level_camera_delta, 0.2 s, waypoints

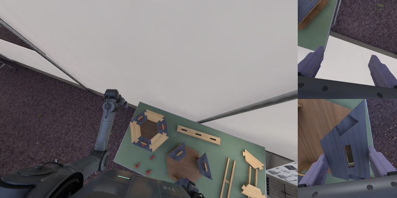R 250 844 -321, 0 100 0, -45 0 -89, 81. L -230 778 245, 0 100 0, -98 0 19, 94. Base. Camera 1790, 0 93 36, 100 0 0

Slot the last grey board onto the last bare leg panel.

R500505500500500500487 L500500500 B500500500
